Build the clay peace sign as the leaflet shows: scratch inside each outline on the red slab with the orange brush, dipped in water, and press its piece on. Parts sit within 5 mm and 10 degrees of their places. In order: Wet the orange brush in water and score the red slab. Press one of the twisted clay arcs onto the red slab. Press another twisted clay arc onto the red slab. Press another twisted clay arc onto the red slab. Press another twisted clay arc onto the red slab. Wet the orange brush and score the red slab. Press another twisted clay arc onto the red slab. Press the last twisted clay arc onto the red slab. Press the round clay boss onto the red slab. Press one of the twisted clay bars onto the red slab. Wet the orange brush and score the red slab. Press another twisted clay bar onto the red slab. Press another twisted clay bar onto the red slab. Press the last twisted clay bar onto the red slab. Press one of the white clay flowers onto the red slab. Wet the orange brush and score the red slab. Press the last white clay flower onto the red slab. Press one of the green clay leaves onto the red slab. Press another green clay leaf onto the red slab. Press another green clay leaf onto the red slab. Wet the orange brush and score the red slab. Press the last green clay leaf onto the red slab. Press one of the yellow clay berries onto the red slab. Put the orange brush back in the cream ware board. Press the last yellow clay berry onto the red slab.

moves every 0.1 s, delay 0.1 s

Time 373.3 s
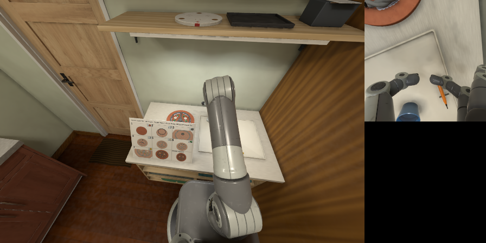C551 R567696419504600507546492588021t500476658i530622660m500520660r470624657e539570340

R550500504499481501500t500501499i500503497m500498499r500501500
R542500504499484500500t500504499i500501499m500495498r500496503
R529500503499489500500t500501501i500505496m500504502r500503498
R516500501500494500500m500504502
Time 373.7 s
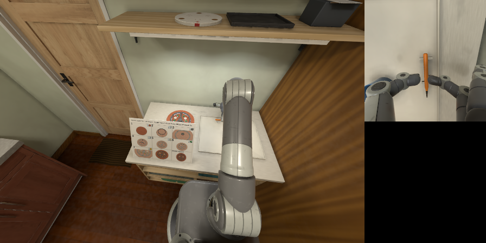C551 R588696421501600505520495598014t500478657i530619662m500515658r470622659e553574341

R507499501
Ri500504496
R500500500500500500500
hold
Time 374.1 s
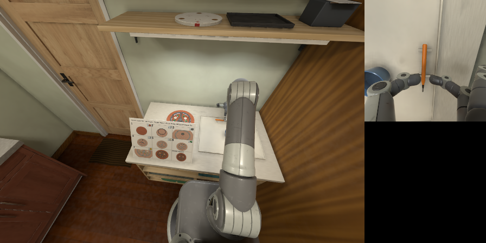C551 R591696421501600505517495598017t500478658i530622659m500519660r470625657e555574341

Ri500504496
Ri500503497
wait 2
R499506500
R499513500i500503497
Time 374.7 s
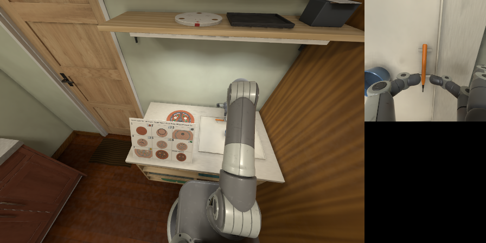C551 R591696421501600505517495598018t500478658i530620661m500519660r470625657e555575342

R499520500
R500523500
R500519500i500503497
R500512499
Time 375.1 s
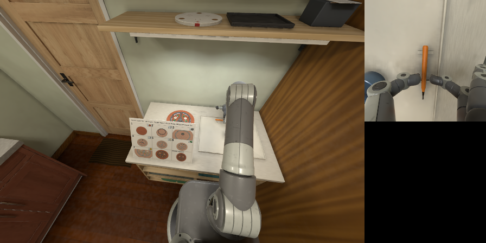C551 R590705421501600505517495598018t500478658i530619662m500519660r470625657e556580344

R500505499i500503497
Ri500503497
Ri500503497
Rt500504500i500508493m500496500
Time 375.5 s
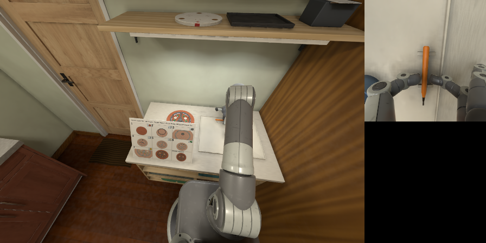C551 R590707421501600505517495598018t500478658i530616664m500519660r470625657e556581344

Rt500505500m500495500
Ri500508493m500495500
Rt500504500m500495500
Rt500503500m500495500
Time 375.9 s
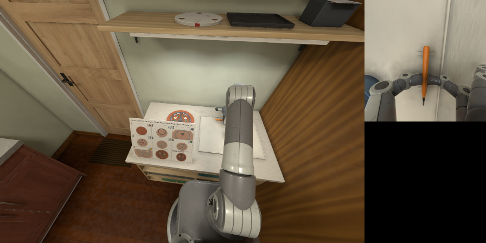C551 R590707421501600505517495598009t500483658i530621660m500515660r470625657e556581344

Rt500499500m500499499
Rt500500499i500502498m500497498r500499501
Rt500502498i500498502m500494496r500495505
Rt500504497i500494505m500493496r500490508
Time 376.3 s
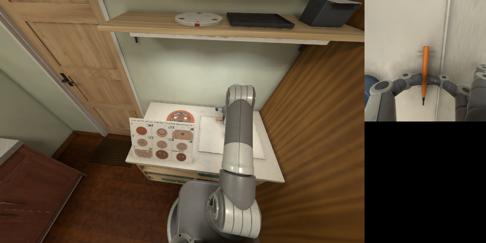C551 R590707421501600505517495598007t500482658i530620661m500513660r470623658e556581344

Rt500505498i500492506m500493497
Rt500504498i500492506m500496498r500492506
Rt500503499i500496503m500497499r500492506
Ri500497502r500493505
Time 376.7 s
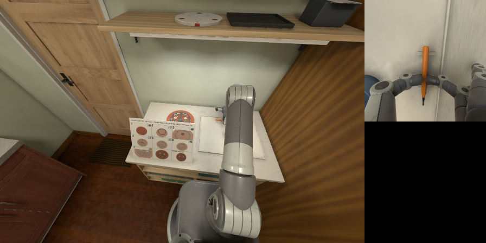C551 R590707421501600505517495598005t500483657i530612667m500512659r470613667e556581344

hold
Ri500499500r500499500
Ri500499500
Ri500498501m500497499r500499500
R501500500i500497502
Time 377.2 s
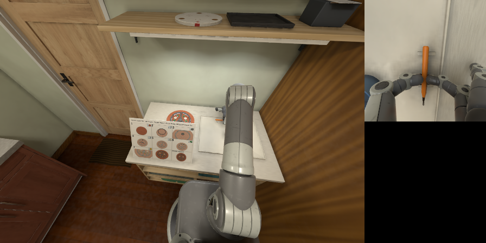C551 R590707421501600505517495598005t500483657i530610668m500512659r470609669e556580344

R501494500i500499500r500501499
R500486500t500503499i500503498m500496499r500504498
R499473496500500502500t500503499r500505497e497483492
R497462491501502506500t500504498m500495498r500503498
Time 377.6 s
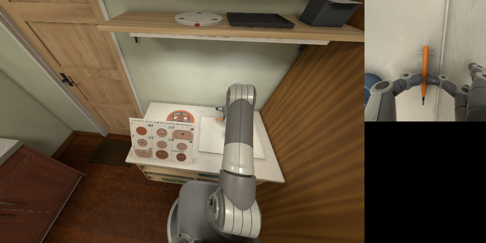C551 R590703420500600505517495598005t500484657i530610668m500512660r470611668e555576342

R494459479503505513500t500505498m500494497
R492463466505507520500m500493497r500499500
R491471457507509526500t500505497i500499501m500492496r500498501
R488478453509510529500t500506497i500498501m500491496r500498502e541470459
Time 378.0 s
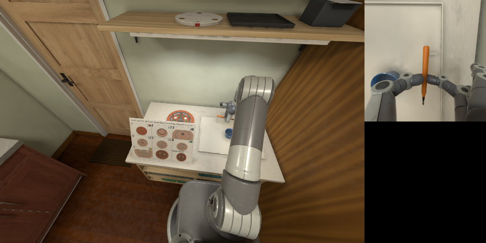C551 R587686410479597513526493596004t500484658i530612667m500512660r470611667e566559328

R488487457509509527500i500497502m500490495r500497502e538481464
R489494463508508524500t500507496i500497502m500489494r500497502e536491471
R492498473506506518500t500508496i500497502m500488494r500496502
R496500484504503511500i500496502m500487493r500497502
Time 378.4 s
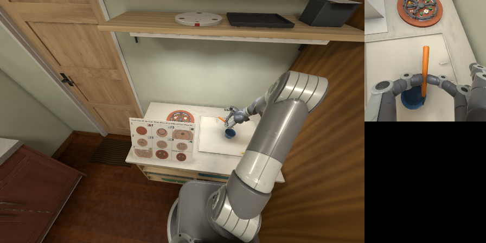C551 R581681393450581530541493591004t500484658i530609669m500512660r470608669e580553315

R497500493502501506500
R499500498500501503500t500509495i500496502m500486492r500497502
Rt500510494i500497502r500496502
Ri500497502m500484491r500496502
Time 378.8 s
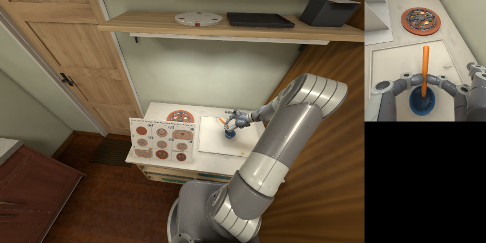C551 R580680390444576533544493590004t500484658i530604671m500512660r470605671e582553313

Rt500511494i500496502r500496502
Rt500511493i500496502m500483490r500497502
Rt500512493i500496502m500482489r500496502
hold
R499501500t500512492i500496502m500481488r500496502
R500505499
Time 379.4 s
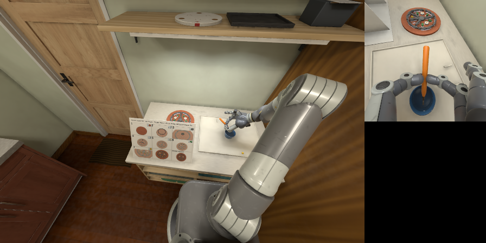C551 R580681390444576533544494590004t500485658i530599674m500512661r470598675e582553313

R501510499
R501518500i500498501r500498501
R501523500
R500521500
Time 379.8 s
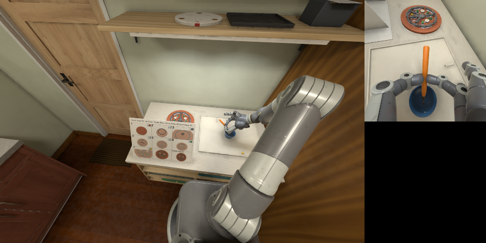C551 R581687390444576532544494590004t500485658i530596676m500512661r470596676e585558316

R500514500
R500502499
R500491499
R499480500
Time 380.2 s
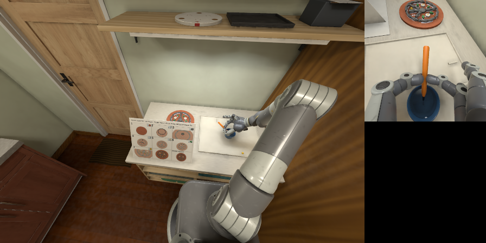C551 R581690390444576533544494590004t500485658i530595676m500512661r470595676e586559316

R495475501
R485481504501500501500
R473491507502500503500
R461498511502500504500
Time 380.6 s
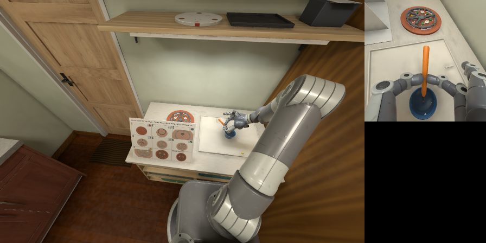C551 R576682391443575534544493589004t500485658i530595676m500512661r470595676e582554314

R453499514503500504500
R448500514503500505500
R447500514503500505500
R447501514503500505500
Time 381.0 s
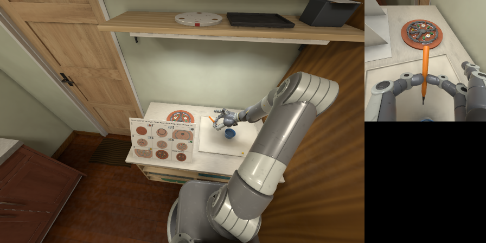C551 R555682397438570536544493589004t500485658i530595676m500512661r470595676e578554317

R447501514504500505500
R447501514504501505500
R448500514503501505500e488506513
R447500514503500505500
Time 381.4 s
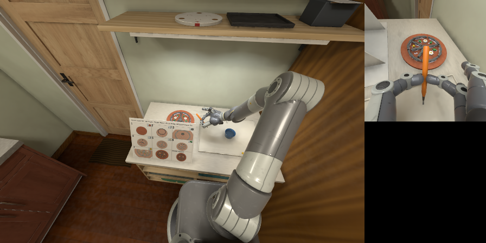C551 R531682404434563540545492589004t500485658i530595676m500512661r470595676e574556322

R447501514503500505500
R447501514503501505500
R449500514503501505500
R452500513503501505500
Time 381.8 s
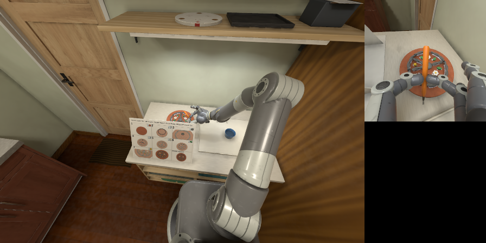C551 R507682410429557542546492588004t500485658i530595676m500512661r470595676e569562329

R458500512503501504500
R471500508502501503500
R483500505
R492500503501500501500
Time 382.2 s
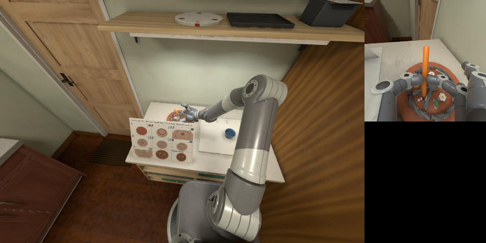C551 R492683414427551544547492588004t500485658i530595676m500512661r470595676e565565333

hold
hold
hold
hold
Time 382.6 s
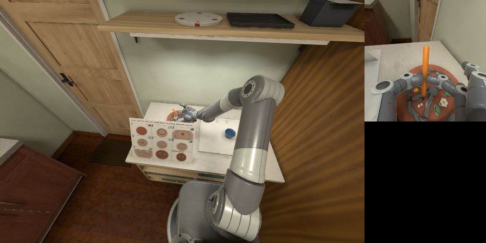C551 R490683415426551545547491588004t500485658i530595676m500512661r470595676e565566334

R501504499
R501508499
R501512500
R500514500
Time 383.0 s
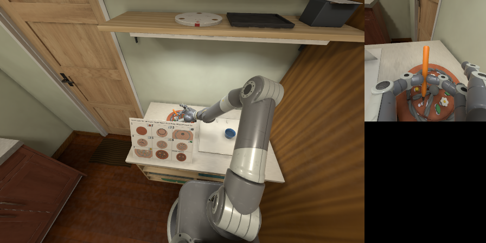C551 R490685415426551545547491588004t500485658i530595676m500512661r470595676e566568335

R500512500
R500509500500501500500
R500505500
R500502499
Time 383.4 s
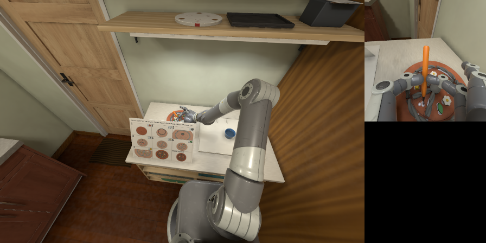C551 R490689415426550545548491588004t500485658i530595676m500512661r470595676e566571337

R499502499
R497502500
R494502500
R493501500
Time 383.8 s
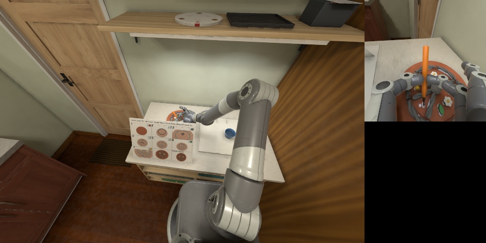C551 R489690415427551545548491587004t500485658i530595676m500512660r470595676e565572337

R493500500
R495500500
R497501500
R499499500
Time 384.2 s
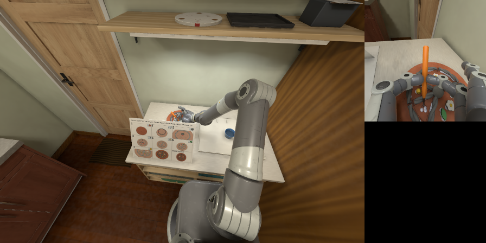C551 R487690415427551545548491587004t500485658i530595676m500512660r470595676e564572338

R501494500
R503487501
R506480505
R509476509
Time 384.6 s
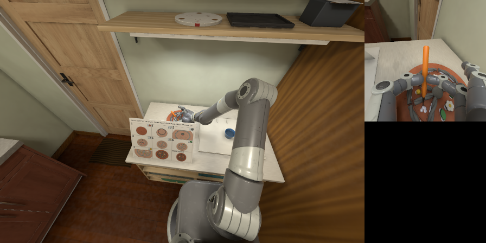C551 R487686415427551545548491587004t500485658i530595676m500512660r470595676e564568335

R510481511
R508489510
R504495506
hold
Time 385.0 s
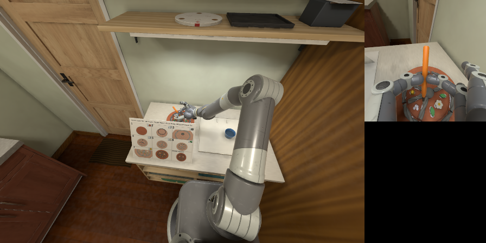C551 R491679419427551545548491587004t500485658i530595676m500512660r470595676e564565333

hold
hold
hold
R498506498
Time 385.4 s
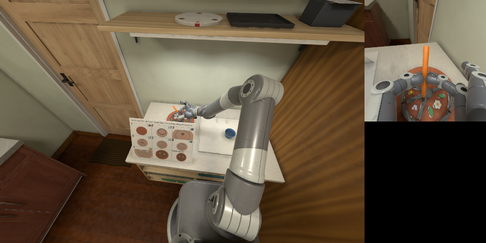C551 R491679420427551545548491587004t500485658i530595676m500512660r470595676e564565333

R495513495
R493519492
R493522491
R496519494
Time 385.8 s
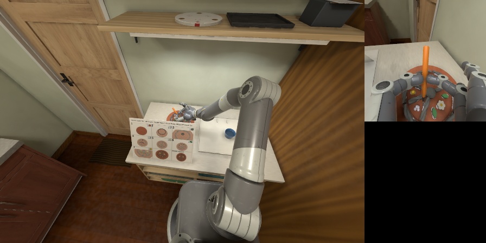C551 R489686417427551545548491587004t500485658i530595676m500512660r470595676e565570336

R498514497
R500507499
R501504500
R502503502
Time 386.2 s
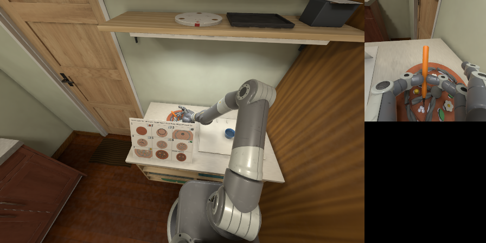C551 R488690416426550545548491587004t500485658i530595676m500512660r470595676e565573338

R501503503
R501503504
R500502504
R501502503
